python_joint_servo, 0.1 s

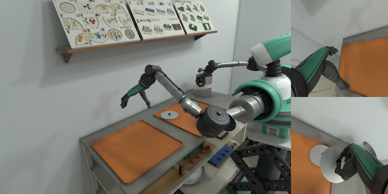R joints 109 45 -94 106 -119 84 -100, 566 -152 186, 3 0 -100, 95 -30 3, 4, tips 18 33 106, 18 59 108, 6 45 62, -10 43 56, -22 42 50. L joints 75 88 -39 90 69 -87 29, 470 575 292, 1 0 -100, -85 -53 -1, 96, tips 15 21 118, 21 -114 119, 4 -115 120, -12 -115 117, -28 -112 97. Torso joints 240. Base. Camera -193 1035 664, 73 -57 -37, -64 -76 -7
right.servo_j([1.899, 0.780, -1.633, 1.842, -2.072, 1.470, -1.752])
right.gripper.move(0.004)
right.move_thumb(0.018, 0.033, 0.106)
right.move_index(0.018, 0.059, 0.108)
right.move_middle(0.006, 0.045, 0.062)
right.move_ring(-0.010, 0.043, 0.056)
right.move_little(-0.022, 0.042, 0.050)
left.servo_j([1.311, 1.530, -0.673, 1.573, 1.212, -1.516, 0.508])
left.gripper.move(0.096)
left.move_thumb(0.015, 0.021, 0.118)
left.move_index(0.021, -0.114, 0.119)
left.move_middle(0.004, -0.115, 0.120)
left.move_ring(-0.012, -0.115, 0.117)
left.move_little(-0.028, -0.112, 0.097)
torso.move(0.240)
base.move(0.000, 0.000, 0.000)

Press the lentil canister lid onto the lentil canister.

right.servo_j([1.918, 0.844, -1.618, 1.770, -2.052, 1.442, -1.869])
right.gripper.move(0.000)
right.move_thumb(0.019, 0.039, 0.103)
right.move_index(0.020, 0.052, 0.104)
right.move_little(-0.021, 0.042, 0.050)
left.servo_j([1.311, 1.530, -0.673, 1.573, 1.211, -1.517, 0.508])
left.move_little(-0.028, -0.113, 0.096)
